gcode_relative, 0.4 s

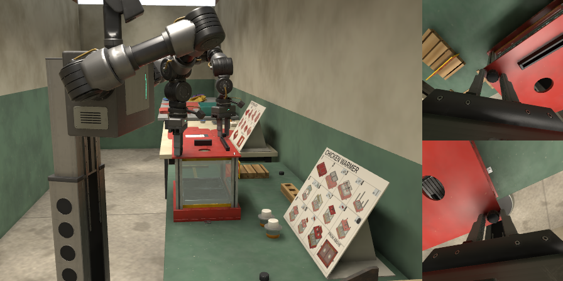R 280 -7 259, 0 -1 -100, 8 -100 0, 34. L 379 358 259, 0 0 -100, -54 -84 0, 34. Base. Camera 657 -1300 566, -19 96 -20, 98 20 0

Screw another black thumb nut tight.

T1 G91 G1 X0.3 Y-0.4 Z0.0 A0.2 B-0.2 C46.5 S34.5
T2 G91 G1 X-0.3 Y-0.1 Z0.4 A-0.1 B0.1 C46.6 S33.8
